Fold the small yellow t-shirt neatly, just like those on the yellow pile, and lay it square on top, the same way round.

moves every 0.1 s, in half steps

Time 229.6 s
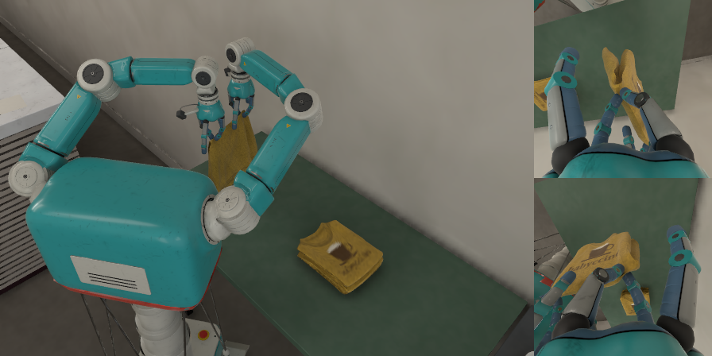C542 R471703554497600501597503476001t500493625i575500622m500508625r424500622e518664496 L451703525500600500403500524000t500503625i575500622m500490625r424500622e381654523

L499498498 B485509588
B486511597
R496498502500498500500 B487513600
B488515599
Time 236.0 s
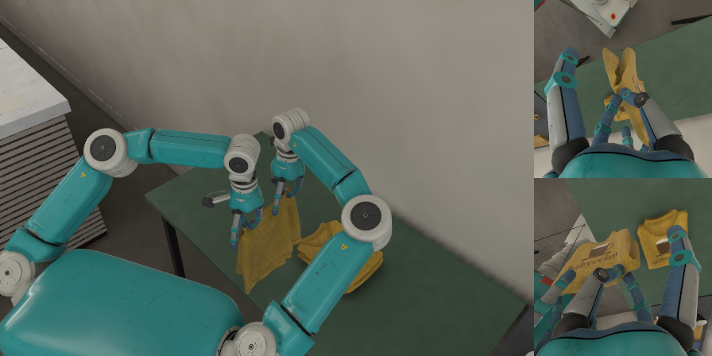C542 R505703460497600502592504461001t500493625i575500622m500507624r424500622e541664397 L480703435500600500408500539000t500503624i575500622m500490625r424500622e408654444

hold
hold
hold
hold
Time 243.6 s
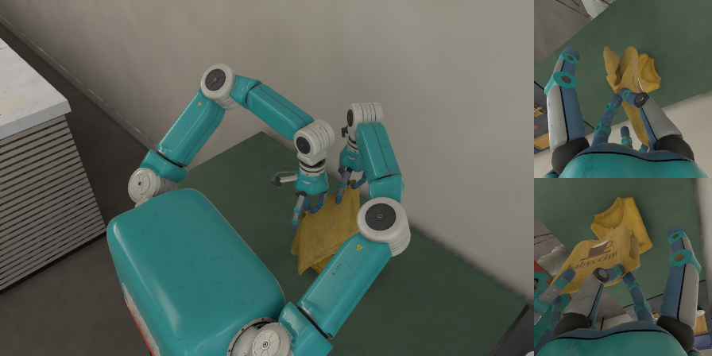C542 R551703468496600502583504444000t500493625i575500622m500507624r424500622e548665396 L522704449500600500417500556000t500503624i575500622m500490625r424500622e466646498

R492494497 B526495499
hold
R492494497
hold
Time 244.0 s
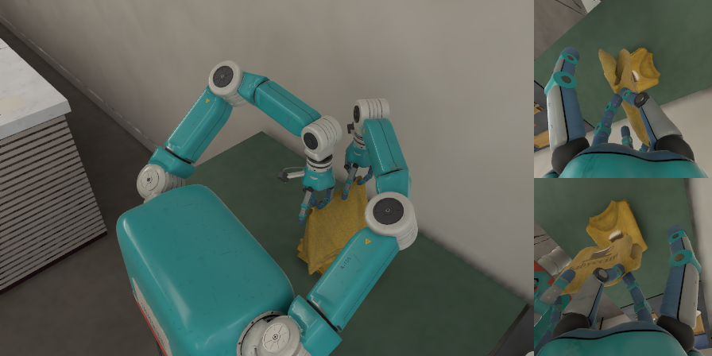C542 R552703471497600502583504445000t500493625i575500622m500507624r424500622e554665399 L523703452500600500417500555000t500503624i575500622m500490625r424500622e472646501

hold
hold
hold
hold
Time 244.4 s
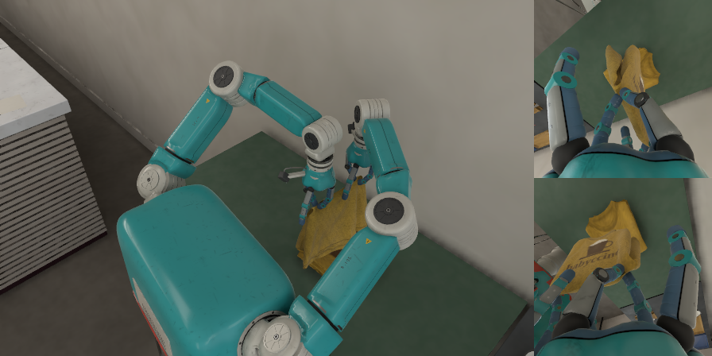C542 R553703471497600502583504445000t500493625i575500622m500507624r424500622e554665399 L524703452500600500416500555000t500503624i575500622m500490625r424500622e472646501

hold
hold
hold
B500500500
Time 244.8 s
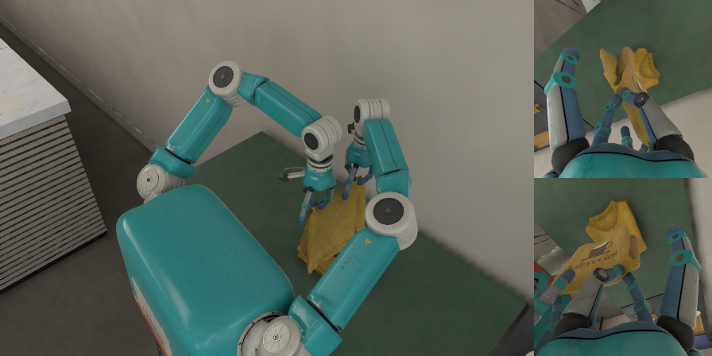C542 R553703471497600502583504445000t500493625i575500622m500507624r424500622e554665399 L524703452500600500416500555000t500503624i575500622m500490625r424500622e472646501

hold
hold
hold
hold
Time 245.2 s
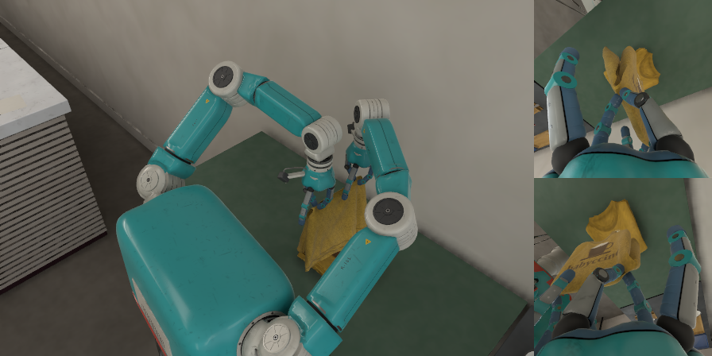C542 R553703471497600502583504445000t500493625i575500622m500507624r424500622e553665399 L524703452500600500416500555000t500503624i575500622m500490625r424500622e472646501

hold
hold
hold
hold
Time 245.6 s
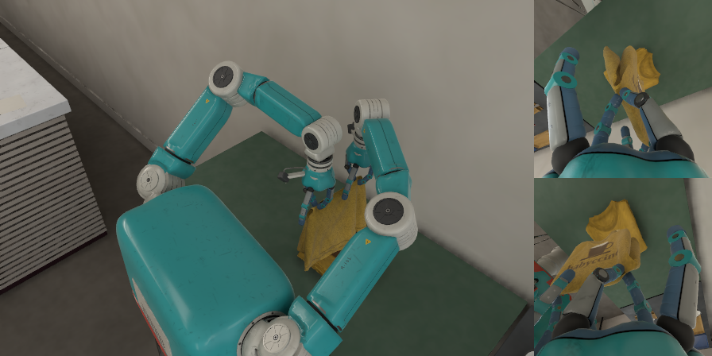C542 R553703471497600502583504445000t500493625i575500622m500507624r424500622e554665399 L524703451500600500416500555000t500503624i575500622m500490625r424500622e472646501

hold
hold
hold
hold
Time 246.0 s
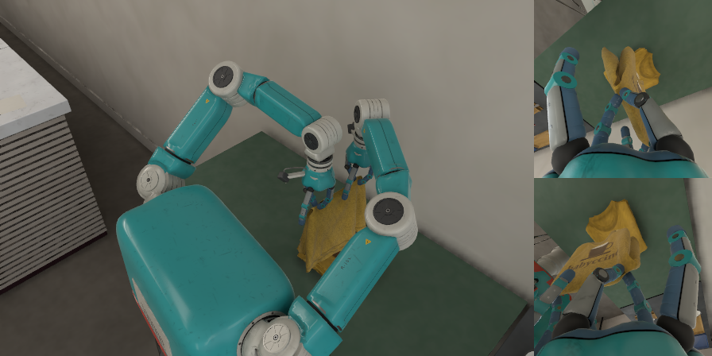C542 R553703471497600502583504445000t500493625i575500622m500507624r424500622e554665399 L524703451500600500416500555000t500503624i575500622m500490625r424500622e472646501

hold
hold
hold
hold
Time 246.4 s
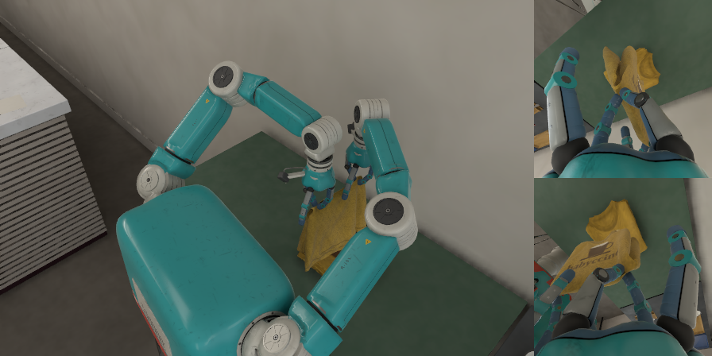C542 R553703471497600502583504445000t500493625i575500622m500507624r424500622e554665399 L524703451500600500416500555000t500503624i575500622m500490625r424500622e472646501

hold
hold
hold
hold
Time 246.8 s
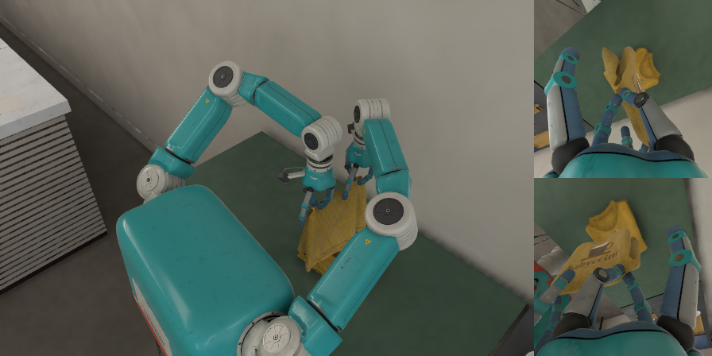C542 R553703471497600502583504445000t500493625i575500622m500507624r424500622e554665399 L524703451500600500416500555000t500503624i575500622m500490625r424500622e472646501

hold
hold
hold
hold
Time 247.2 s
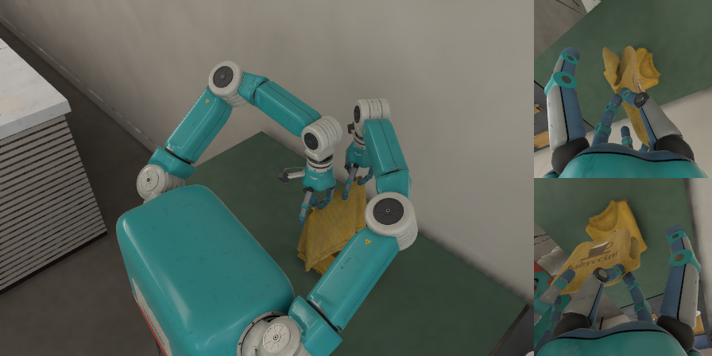C542 R553703471497600502583504445000t500493625i575500622m500507624r424500622e554665399 L524703451500600500416500555000t500503624i575500622m500490625r424500622e472646501

hold
hold
R496496502502500499500 L498498501
R497496506503500501500 L498498505
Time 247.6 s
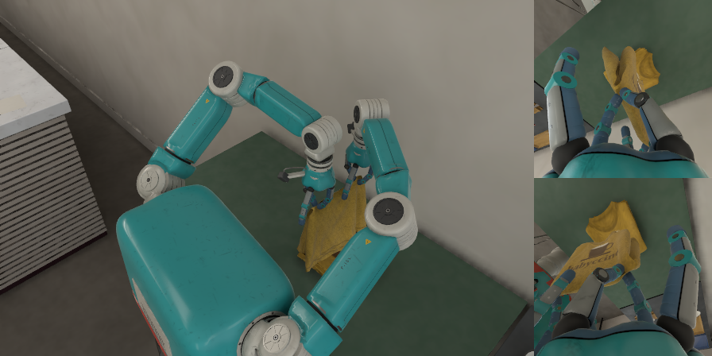C542 R553703472497600503583504445000t500493625i575500622m500507624r424500622e554665399 L524703452500600500416500555000t500503624i575500622m500490625r424500622e472646501

R497496511504498500500 L497496511503498501500
R496498514506498499500 L496496514504498500500
R497498515509498500500 L496498514504498500500
R496496518510498502500 L495498516505498502500
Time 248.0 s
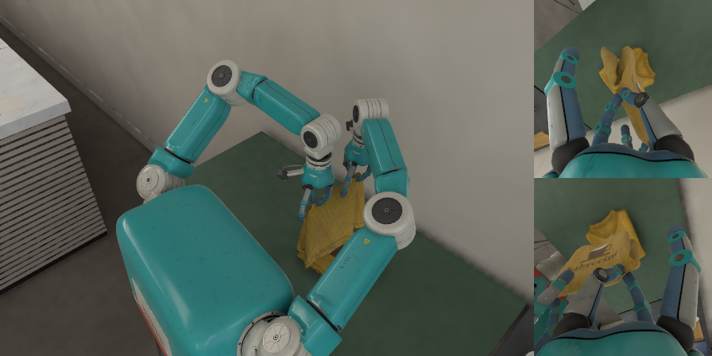C542 R552703475497600508584507446000t500493625i575500622m500507624r424500622e553666400 L523703455499600503416498554000t500503624i575500622m500490625r424500622e471646502

R495496521510498502500 L498498522505496502500
R494498523512496501500 L497498524504496500500
R493498526512496501500 L495498525505496502500
R494498528513496500500 L495498525507496501500
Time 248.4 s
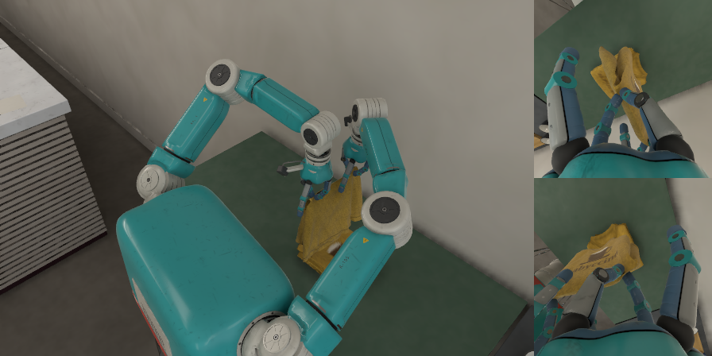C542 R551703480495599515585512449000t500493625i575500622m500507624r424500622e552667402 L523704460498600506414495551000t500503624i575500622m500490625r424500622e470646504

R495500530513496500500 L497500529507496501500
R496500531513496500500 L498500530507496501500
R495498534516496501500 L498500530508496503500
R493498533516496501500 L496500531508496503500
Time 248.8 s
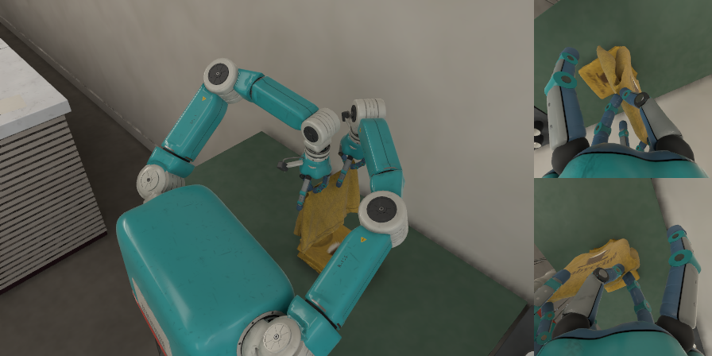C542 R550703489494596527587518454000t500493625i575500622m500507624r424500622e551669404 L523704468497599512413491548000t500503624i575500622m500490625r424500622e468646506

R494500532516496501500 L496502531507496501500e489496506
R495502534516498501500 L497504533509496500500
R495504537516500501500 L498506535509498500500
R495508537516500501500 L496510536509500500500
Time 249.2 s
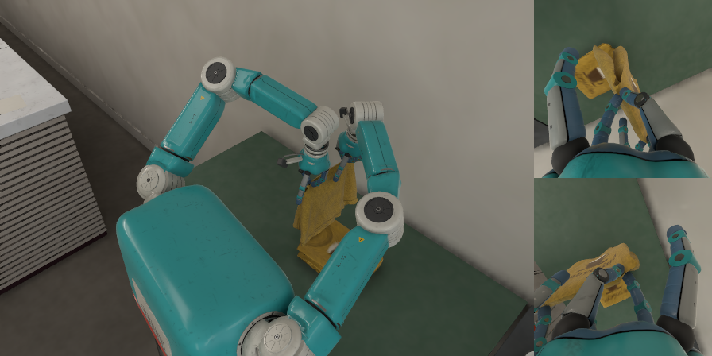C542 R550705497493592538587524458000t500493625i575500622m500507624r424500622e550671406 L522706476496598518412488545000t500503624i575500622m500490625r424500622e466646507

R495514534514500501500 L497514533509500500500
R495516530514500501500 L499516528509500500500
R498516522512500501500 L500518518508500498500
R499516512510500502500 L501518511506500499500
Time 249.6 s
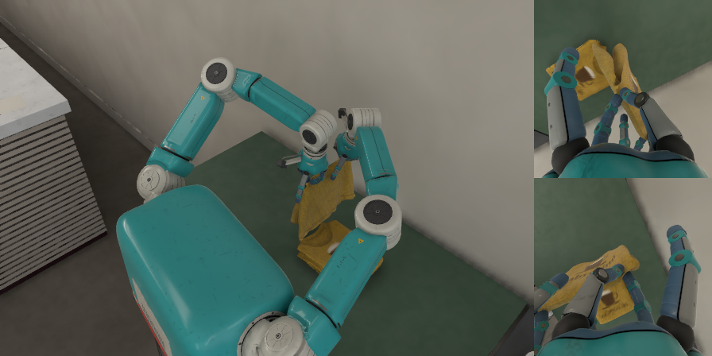C542 R549709503492588546587529460000t500493625i575500622m500507624r424500622e550675407 L522710481497597524412486545000t500503624i575500622m500490625r424500622e466647509

R501516506507500501500 L501518506506502499500
R504518503504500500500 L502520504506502499500
R501518502 L500520500504500500500
R498516501503500501500 L498516501504500500500
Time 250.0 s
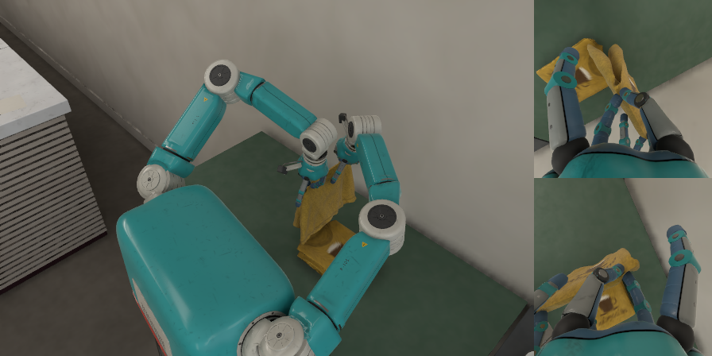C542 R550713504492587549587530461000t500493625i575500622m500507624r424500622e552678407 L523715482497596528412484545000t500503624i575500622m500490625r424500622e467649509

R498514501 L497512499
R501510497 L499510498502500499500
hold
hold
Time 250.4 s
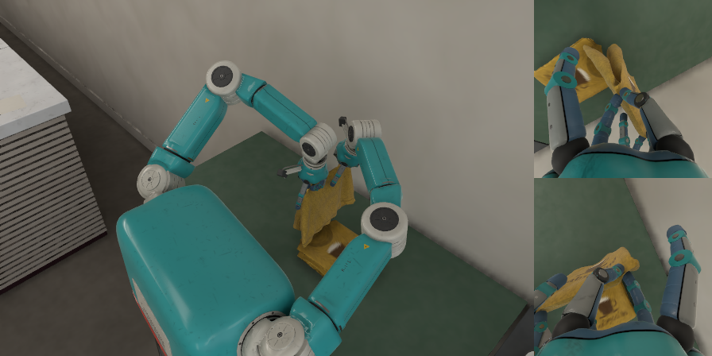C542 R550715504491586550587531461000t500493625i575500622m500507624r424500622e554679406 L523717483497596529412484544000t500503624i575500622m500490625r424500622e468650509

R497496499
hold
hold
hold
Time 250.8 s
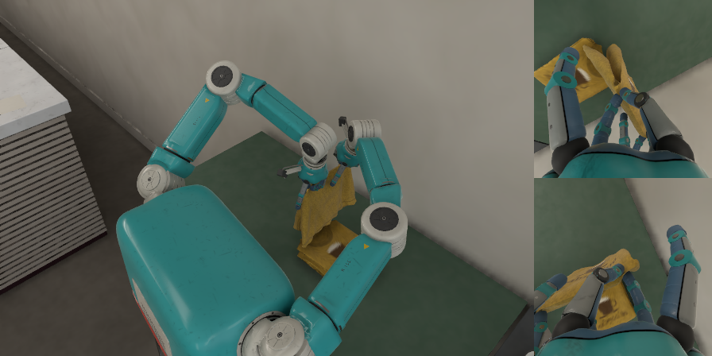C542 R550715504491586550587531461000t500493625i575500622m500507624r424500622e554679406 L523717483497596529412484544000t500503624i575500622m500490625r424500622e468650509

hold
hold
hold
hold
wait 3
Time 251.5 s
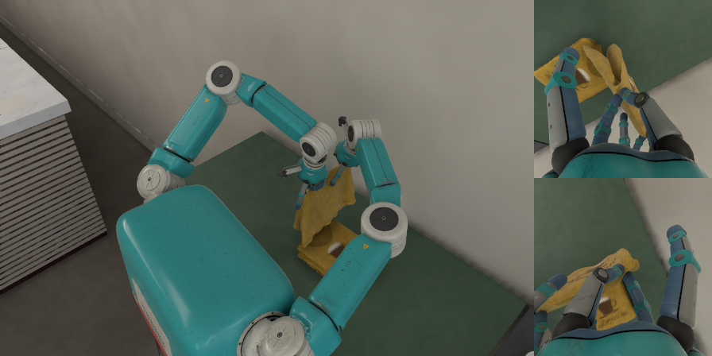C542 R550715504491586550587531461000t500493625i575500622m500507624r424500622e553679406 L523717483497596529412484544000t500503624i575500622m500490625r424500622e468650509

R497502499 L497504499
R495506498 L495510498e501498497
R495510498501500502500 L491514500
R495510498 L491516500
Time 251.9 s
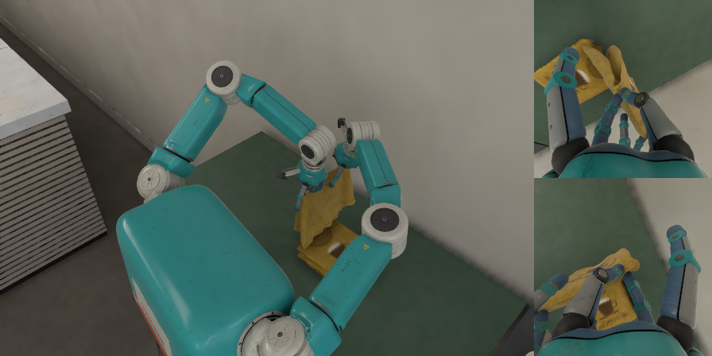C542 R549717504491586550587531462000t500493625i575500622m500507624r424500622e554680406 L522719483497596529412484544000t500503624i575500622m500490625r424500622e468649509

R494510497501500502500 L491516500
R494508497500500504500 L493512499
R494504497499500507500 L492506497503500501500
R494500497497500508500 L494502497
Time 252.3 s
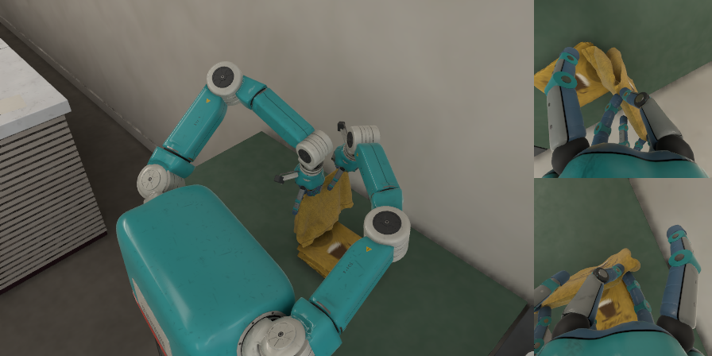C542 R548719504488586550586534462000t500493625i575500622m500507624r424500622e555682405 L521723483497595530412483544000t500503624i575500622m500490625r424500622e468650510

R494500497497500511500 L494500497503502501500
R493500495497500511500 L493500495
R495498494497500511500m500463467 L493498495504502500500
R495498496496500514500 L495498494
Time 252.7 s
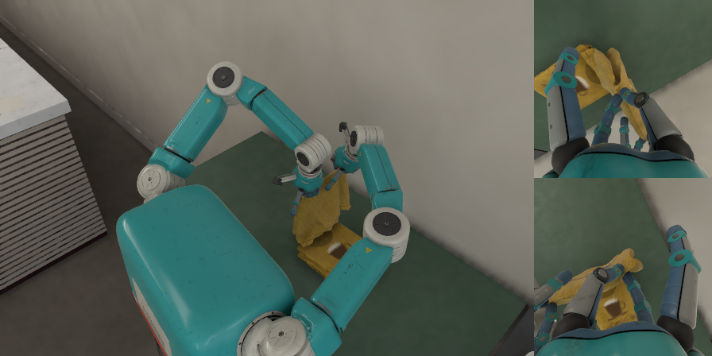C542 R547720503481586548583540460000t500493625i575500622m500507624r424500622e555683406 L520723482497595532413482545000t500503624i575500622m500490625r424500622e469650509

R493498495496500514500 L492498493503502501500
R493498495496500514500 L492498493503502501500
R492498493495500512500 L492498493504502500500
R492498493494498510500 L492498493
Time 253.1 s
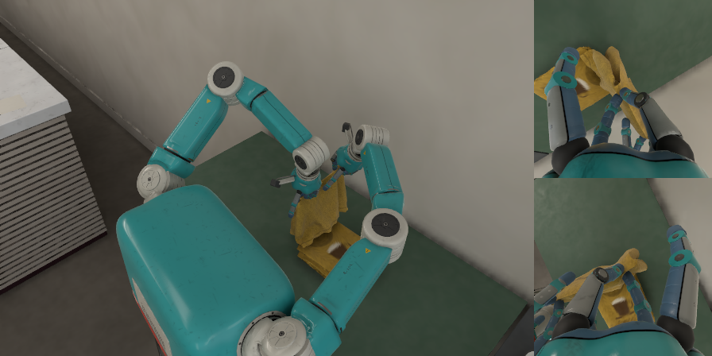C542 R546720502473585544578546459000t500493625i575500622m500507624r424500622e554685407 L519724481497594534413481546000t500503624i575500622m500490625r424500622e469649508

R490498494494496510500 L489496492502500499500
R490498494493494508500 L489496492504500498500
R491498491493494508500 L491498491
R489496492493494508500 L490498489503500501500
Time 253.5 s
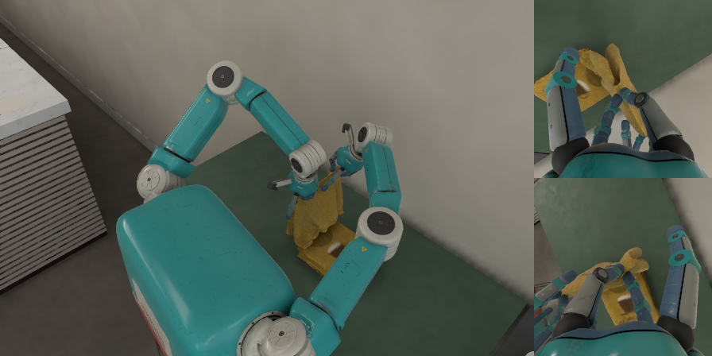C542 R544720501465585539577550459000t500493625i575500622m500507624r424500622e552686409 L517724480498593536413480546000t500503624i575500622m500490625r424500622e469648507

R489498492493494508500 L490496489503500501500
R489496492492494506500 L489496492502502499500
R489496492494496505500 L489498492502502499500
R490496494496496505500 L489498492502500499500
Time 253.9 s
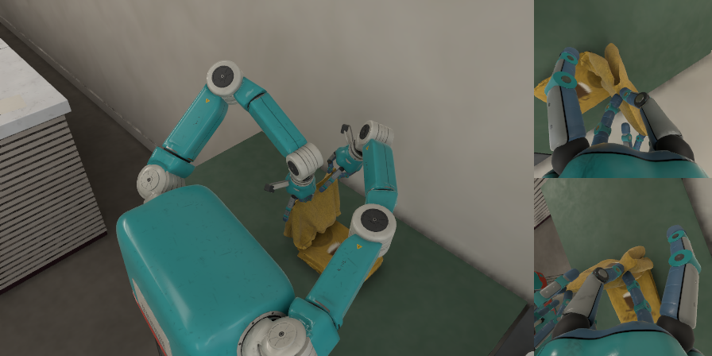C542 R541720499459585532576551460000t500493625i575500622m500506624r424500622e549686412 L515723478498593538414480546000t500503624i575500622m500490625r424500622e469648506

R493498495496496505500 L491498491
R493498495496496505500 L494496492503500501500
R491498496496498505500 L495496494
L495498494502500499500
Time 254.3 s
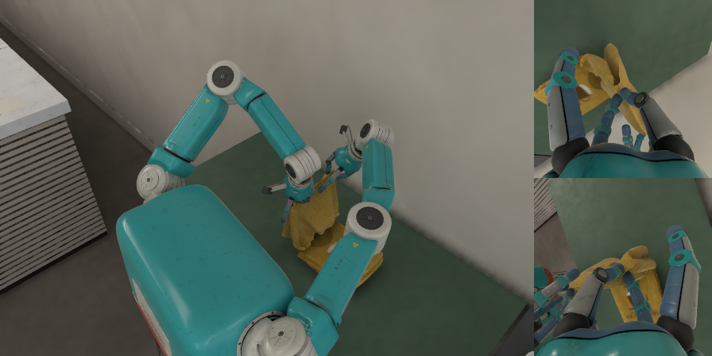C542 R540720498456585529575553460000t500493625i575500622m500506624r424500622e547686413 L514723477498592539414479546000t500503624i575500622m500490625r424500622e470647505

R496496497
R496496497500498500500 L497496499
R499498498
hold
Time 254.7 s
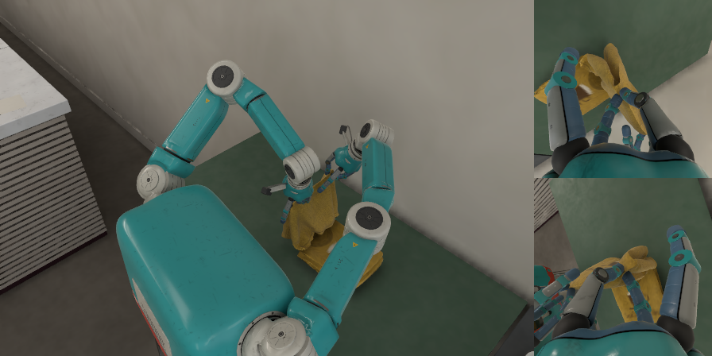C542 R540720498455585528575553461000t500493625i575500622m500506624r424500622e546686413 L513723476499592539413479546000t500503624i575500622m500490625r424500622e469647505

hold
hold
hold
hold
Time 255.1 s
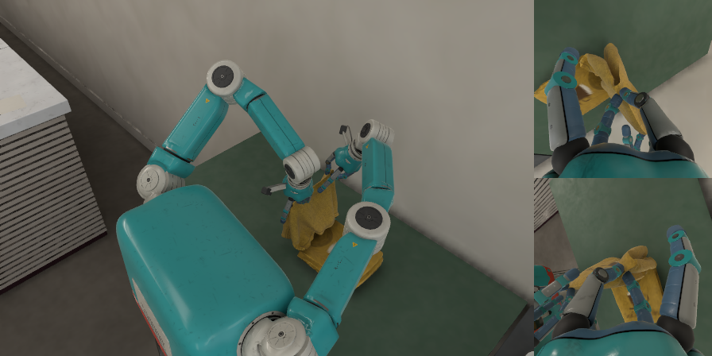C542 R540720498455585528575553461000t500493625i575500622m500506624r424500622e546686414 L513723476499592539413479546000t500503624i575500622m500490625r424500622e469647505

hold
hold
Le506518515
Le514542531
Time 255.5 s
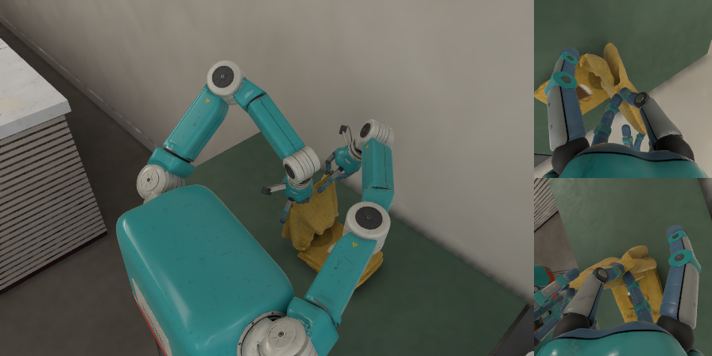C542 R540720498455585528575553461000t500493625i575500622m500506624r424500622e546686413 L513723476499592539413479546000t500503624i575500622m500490625r424500622e470648506

Le518556538
Le519560535
Le519562531
Le520564526
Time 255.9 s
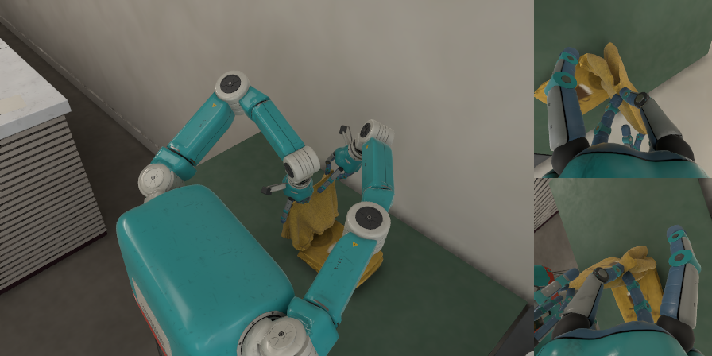C542 R540720498455585528575553461000t500493625i575500622m500506624r424500622e546686413 L513723476499592539414479546000t500503624i575500622m500490625r424500622e474661514

Le519560519
R502500495 L500498496
R504502491498500501500 L503498492501500502500
R508504489 L504496486e509492486
